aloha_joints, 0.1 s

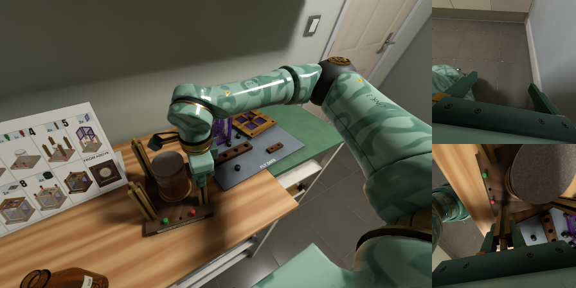R joints 101 35 -93 121 -122 106 -28, 392 -112 982, 0 0 -100, 99 -16 0, 26. L joints -5 25 -55 39 70 -63 17, -97 336 468, -71 -1 -71, 12 98 -13, 110. Torso joints 312. Base. Head -27 44. Camera 148 -36 1351, 64 -32 -70, -45 -89 0
[-0.085, 0.440, -0.955, 0.687, 1.221, -1.108, 0.292, 1.00, 1.764, 0.611, -1.631, 2.110, -2.128, 1.844, -0.496, 0.23, 0.312, 0.000, 0.000, 0.000, -0.465, 0.773]

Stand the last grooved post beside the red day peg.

[-0.086, 0.442, -0.955, 0.693, 1.222, -1.111, 0.296, 1.00, 1.742, 0.613, -1.643, 2.113, -2.147, 1.826, -0.486, 0.00, 0.312, 0.000, 0.000, 0.000, -0.464, 0.772]
